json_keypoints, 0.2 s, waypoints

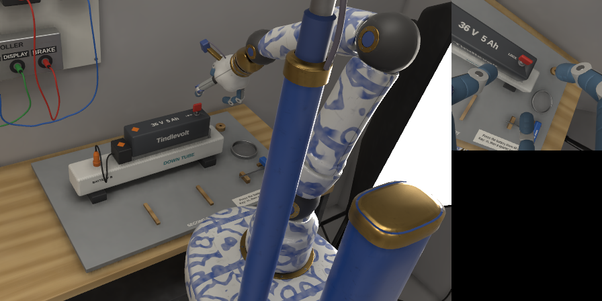R 469 -54 1130, 65 3 -76, 11 -99 5, 69, tips 0 -43 147, 37 21 147, -37 21 146. Base. Camera -475 548 1797, 65 -46 -61, -50 -86 11
{"arm": {"points": [391.1, -57.5, 1221.2, 463.9, -9.2, 1127.6, 473.3, -97.9, 1131.7], "thumb": [0.0, -42.7, 146.7], "index": [37.1, 21.0, 147.0], "middle": [-36.9, 21.2, 146.4]}, "base": [0.0, 0.0, 0.000]}

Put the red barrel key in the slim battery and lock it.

{"done": true}
